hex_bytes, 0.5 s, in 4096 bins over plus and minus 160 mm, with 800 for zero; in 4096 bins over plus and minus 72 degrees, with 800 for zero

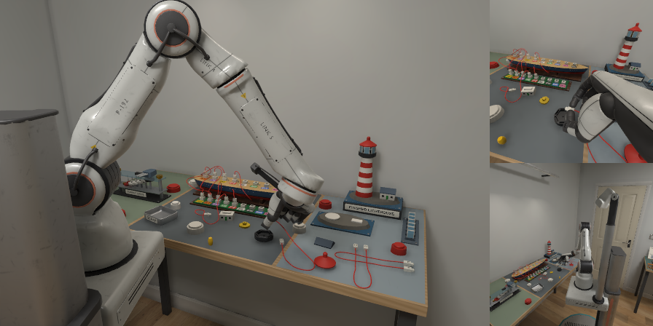R 64 465 927, -42 85 32, 51 -7 86, 0, tips 25 52 154, 26 81 156, 9 63 94, -14 59 84, -31 58 76. Base. Camera 534, -1 29 96, 100 2 0

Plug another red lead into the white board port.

A9DCF590A626816A41FFF81181B7F480E7E47F680180B7D28018077E180280C7F1800800800
